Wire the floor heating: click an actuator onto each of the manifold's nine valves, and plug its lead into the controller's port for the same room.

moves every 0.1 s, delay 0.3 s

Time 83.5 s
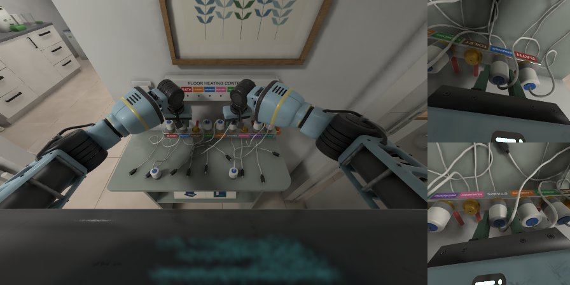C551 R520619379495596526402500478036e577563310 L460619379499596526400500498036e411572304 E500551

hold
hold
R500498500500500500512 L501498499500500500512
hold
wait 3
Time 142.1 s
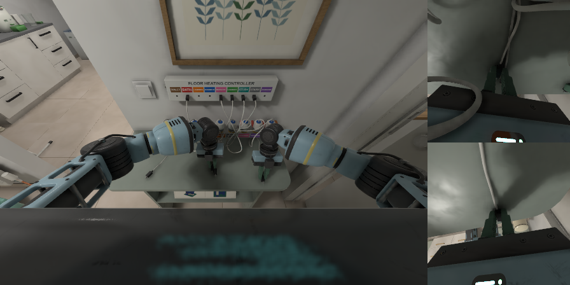C550 R552648326499593463600500498012e604580292 L496646339509598484599489488012e428578305 E500551

R499474499499528500500 L499487479500498500500
R500473502500535500500e520489489 L499478480500491500500
R500472507500540500500 L498474486499483501500
R499471514500542500500 L495472495498473501500
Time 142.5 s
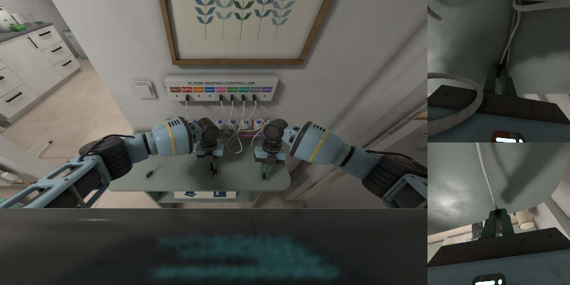C551 R552641325494593463599500484012e608578290 L496646336508598485599490489012e426579305 E500551

R498472519499541500500 L492469503497465501500
R498471523500542500500 L487469509497460501500e481489500
R498471525500542500500 L485472513497459501500e480489500
R498471527500542500500 L483474516497458500500
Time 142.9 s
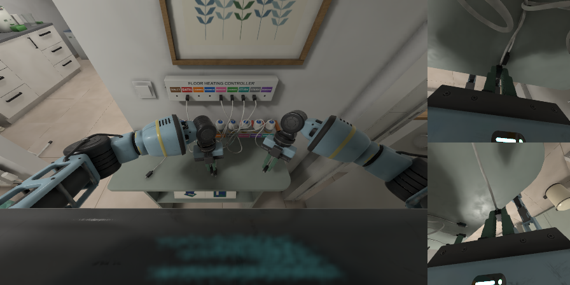C550 R552630328477593471579500438012e616573285 L495636330511598486599490507012e418577305 E500551

R499472527500541500500 L482476517497458499500
R499471528500541500500e502487503 L481475518498459499500
R500472528500542500500 L481476518498459499500
R501473529500542499500 L481477519498458499500
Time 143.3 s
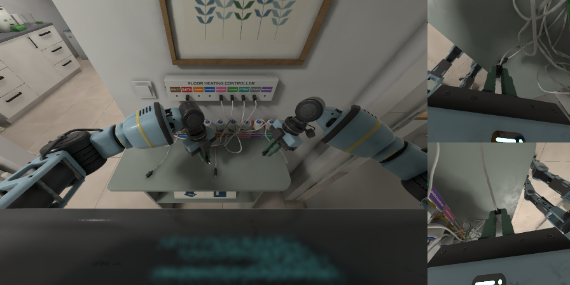C551 R551615339463593494518500402012e620569283 L489622335518598492572493569012e410572304 E500551

R501476530500542500500 L481478519498459498500
R502476531500542500500 L480476521499459498500
R503477530500542500500 L479477521499459498500
R502478530500542500500 L479478521499458497500
